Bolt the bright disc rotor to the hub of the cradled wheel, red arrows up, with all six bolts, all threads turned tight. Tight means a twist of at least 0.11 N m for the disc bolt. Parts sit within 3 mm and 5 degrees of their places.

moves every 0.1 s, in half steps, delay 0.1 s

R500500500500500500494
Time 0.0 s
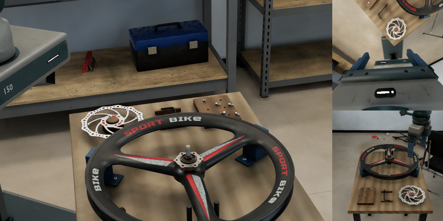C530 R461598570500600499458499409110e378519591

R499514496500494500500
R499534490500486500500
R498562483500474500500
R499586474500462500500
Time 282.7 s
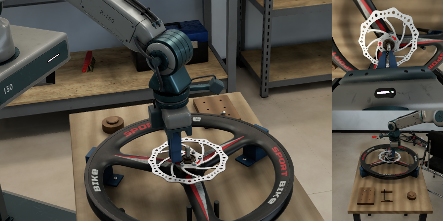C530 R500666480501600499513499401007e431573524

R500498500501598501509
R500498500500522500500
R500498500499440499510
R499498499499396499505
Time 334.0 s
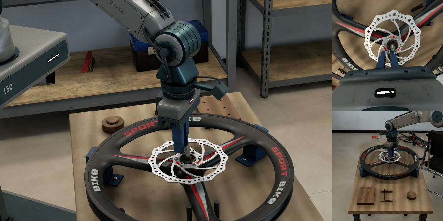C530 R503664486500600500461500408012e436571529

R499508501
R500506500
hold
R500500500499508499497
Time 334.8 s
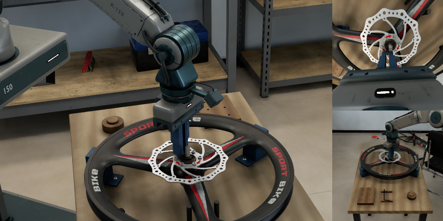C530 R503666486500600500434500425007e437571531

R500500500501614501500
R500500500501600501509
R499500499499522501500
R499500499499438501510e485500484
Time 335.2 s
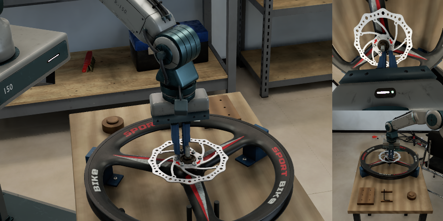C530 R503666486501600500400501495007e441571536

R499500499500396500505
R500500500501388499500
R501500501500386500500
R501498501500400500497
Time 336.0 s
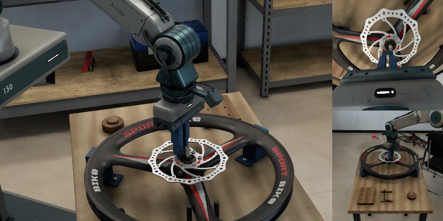C530 R503666486500600500433500425007e437571531

R500500500500614500500
R500500500500598500497
R500500500500522500500
R500500500500438500505
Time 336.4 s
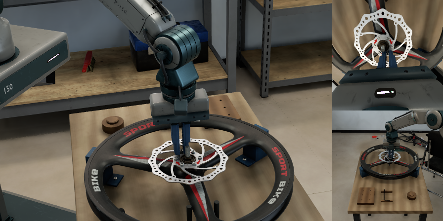C530 R503666486500600500400500495007e441571536

R500500500500394500500
R499500499500386500500
R499498501500386500500
R500498500500402500497
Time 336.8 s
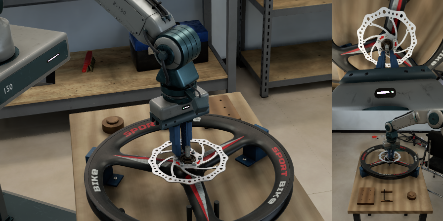C530 R503666486500600500421500439012e438571532

R500500500500478500500
R500500500500562500492e504498507
R501500501500606500500
R500500500500614500500
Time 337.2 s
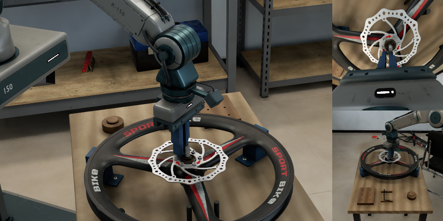C530 R503666486500600500433500425007e437571531

R500500500500614500500
R500500500500598500497
R500500500500522500500
R500500500500438500505
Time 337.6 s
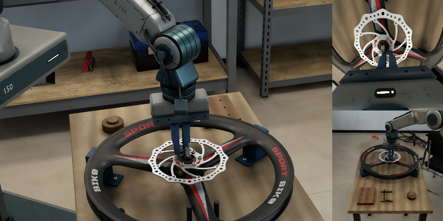C530 R503666486500600500400500495007e441571535

R499500501500394500500
R499500499500386500500
R500500500500388500500
R499500499499402499497
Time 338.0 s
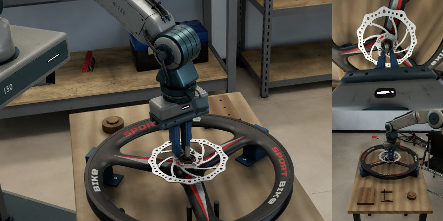C530 R503666486500600500421500439012e438571532

R500500500500478500500
R501498501500562500491
R501498501500604500500
R500498500500612500500
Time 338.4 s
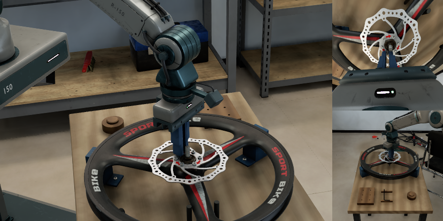C530 R503666486500600500433500426007e437571531

R500498500500614500500e518500517
R500498500500600500497
R500498500500522500500
R499498499500438500506
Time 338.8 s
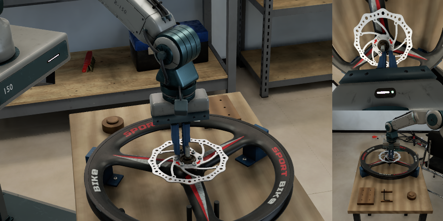C530 R503666486501600500400501495007e441571535

R499498499500396500500
R499502499500388500500
R501502501500386500500
R499500501500394500500
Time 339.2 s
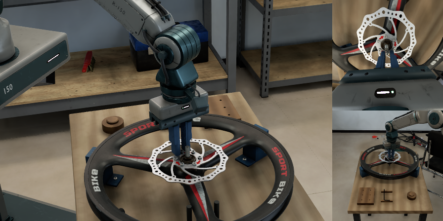C530 R503666486500600500420500440013e438571532

R499498501500432500500
R500500500500474500500
hold
hold
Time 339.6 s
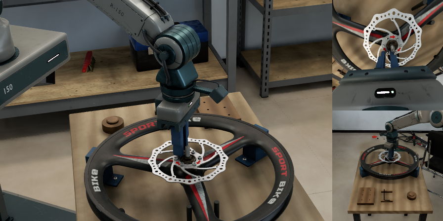C530 R503666486500600500460500408013e436572530

R500500500500546500496
R501500501500592500487
R501498501500612500500
R500498500500614500500
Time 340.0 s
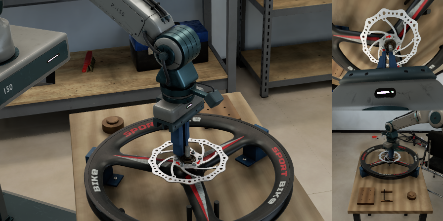C530 R503666486500600500433500426007e437572531

R500498500500614500500
R500498500499598501497e512498516
R500498500500522500500
R500498500500438500506
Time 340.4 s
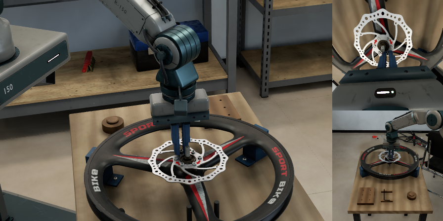C530 R503666486500600500400500495007e441571536

R500498500500394500500
R499500501500386500500
R499502501500388500500
R499500499500402500496
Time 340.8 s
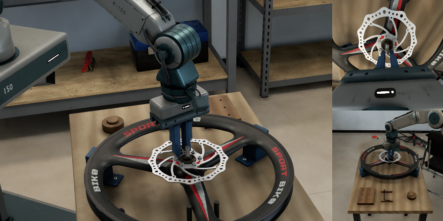C530 R503666486500600500420500439013e438571532

R500500500500478500500
R501500501500562500492
R500500500500604500500
R500500500500612500500
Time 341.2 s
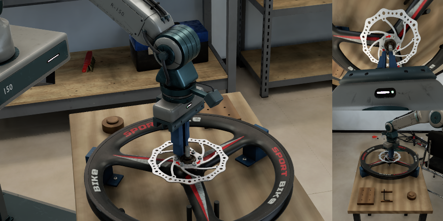C530 R503666486500600500433500426007e437571531

R500500500500614500500
R500500500500600500497
R500500500500522500500
R500500500500438500506
